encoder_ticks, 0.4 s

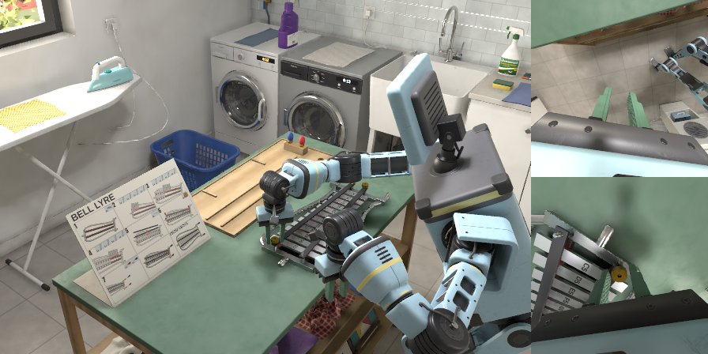R joints 112 -5 -71 49 -108 101 120, 607 21 64, -1 -1 -100, 93 36 -2, 33. L joints 119 74 -62 117 -76 114 -8, 399 388 197, 1 -1 -100, -80 -59 0, 29. Torso joints 384. Base. Camera 408 1421 1145, 14 -85 -51, -99 -16 0
3323,1992,1240,2601,822,3197,3412,33,3400,2895,1342,3376,1179,3348,1955,29,384,0,0,2048

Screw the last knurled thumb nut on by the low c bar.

3338,2057,1256,2691,843,3235,3413,33,3401,2893,1342,3376,1179,3349,1957,29,384,0,0,2048
